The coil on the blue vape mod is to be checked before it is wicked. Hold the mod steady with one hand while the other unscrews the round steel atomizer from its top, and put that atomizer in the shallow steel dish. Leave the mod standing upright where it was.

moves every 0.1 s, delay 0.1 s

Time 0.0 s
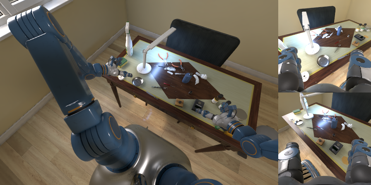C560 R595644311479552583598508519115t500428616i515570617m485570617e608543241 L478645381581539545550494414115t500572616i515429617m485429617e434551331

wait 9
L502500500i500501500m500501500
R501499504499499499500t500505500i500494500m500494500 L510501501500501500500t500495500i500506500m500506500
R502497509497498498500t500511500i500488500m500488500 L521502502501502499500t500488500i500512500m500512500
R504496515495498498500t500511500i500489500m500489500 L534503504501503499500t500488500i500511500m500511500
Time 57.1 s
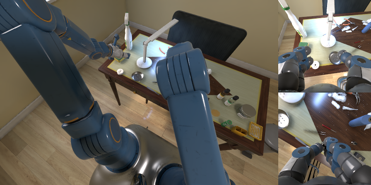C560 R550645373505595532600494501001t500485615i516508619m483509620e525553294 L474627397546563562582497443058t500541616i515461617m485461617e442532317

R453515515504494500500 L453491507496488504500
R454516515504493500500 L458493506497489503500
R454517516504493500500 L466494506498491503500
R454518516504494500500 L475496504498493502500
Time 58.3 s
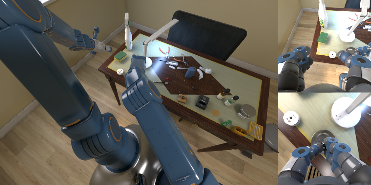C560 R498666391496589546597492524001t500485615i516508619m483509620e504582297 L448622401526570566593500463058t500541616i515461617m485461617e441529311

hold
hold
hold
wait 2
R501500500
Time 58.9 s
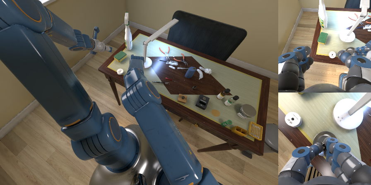C560 R496666391496588547596491525001t500485615i516508619m483509620e503584297 L448622401527570566593500463058t500541616i515461617m485461617e441529311

hold
hold
hold
R499506504
R498512509
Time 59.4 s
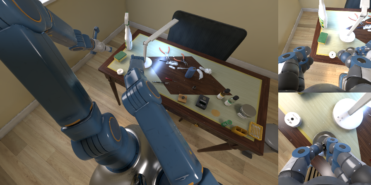C560 R497666391496588547596491525001t500485615i516508619m483509620e504584297 L448622401527570566593500463058t500541616i515461617m485461617e441529311

R498518512
R498521511
R499521507
R499516503
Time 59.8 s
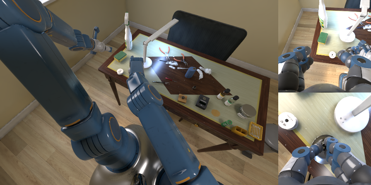C560 R496674396496588546596491525001t500485615i516508619m483509620e507595300 L448622401526570566593500463058t500541616i515461617m485461617e441529311

R499510500
R500505500
hold
hold
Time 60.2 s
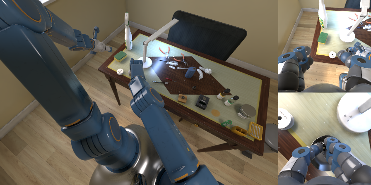C560 R495679397496588547597491525001t500485615i516508619m483509620e509601301 L448622401527570566593500463058t500541616i515461617m485461617e441529311

hold
hold
Rt500500499i499501501m501500500
R500500500t500497500i499506501m501505500
Rt500493501i499509499m501509498
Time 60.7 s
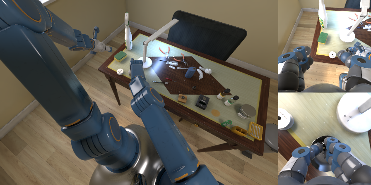C560 R496679397496588547596491525001t500485615i516508620m483509620e509601301 L448622401527570566593500463058t500541616i515461617m485461617e441529311

Rt500492501i499513499m501512499
Ri499509498m501513500
Ri500509499m501508499
hold
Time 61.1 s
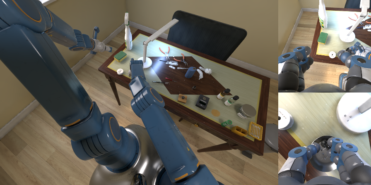C560 R496679397496588547596491525017t500478616i515517618m484518618e509601301 L448622401527570566593500463058t500541616i515461617m485461617e441529311

hold
Ri500502500m500501500
hold
hold
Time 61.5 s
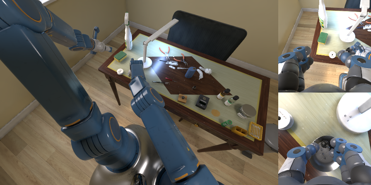C560 R496679397496588547596491525023t500476616i515522618m485522617e509601301 L448622401527570566593500463058t500541616i515461617m485461617e441529311

hold
R500494498
R501486495
R501476491
R500468488e484463490
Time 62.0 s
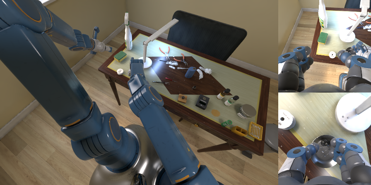C560 R496675395496588547596491525023t500476616i515522618m485522617e508597300 L448622401527570566593500463058t500541616i515461617m485461617e441529311

R501461485
R501458483
R501462485
R501469488
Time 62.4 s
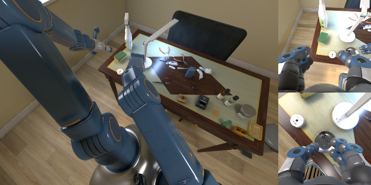C560 R496658389495588547596492525023t500476616i515522618m485522617e502579295 L448622401527570566593500463058t500541616i515461617m485461617e441529311

R501477491
R501484494
R501492497
hold
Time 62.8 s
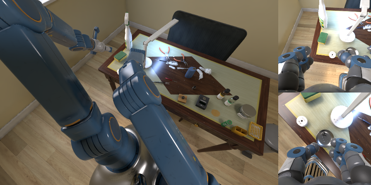C560 R497649386496588547596492525023t500476616i515522618m485522617e500568290 L448622401527570566593500463058t500541616i515461617m485461617e441529311

hold
hold
hold
hold
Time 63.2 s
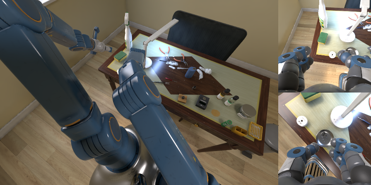C560 R497649385496588547596491525023t500476616i515522618m485522617e500568290 L448622401527570566593500463058t500541616i515461617m485461617e441529311

hold
hold
hold
hold
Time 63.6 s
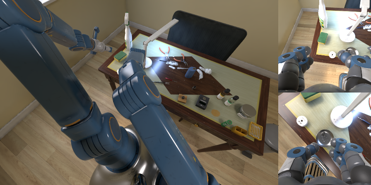C560 R497649385496588547596491525023t500476616i515522618m485522617e500568290 L448622401527570566593500463058t500541616i515461617m485461617e441529311

done
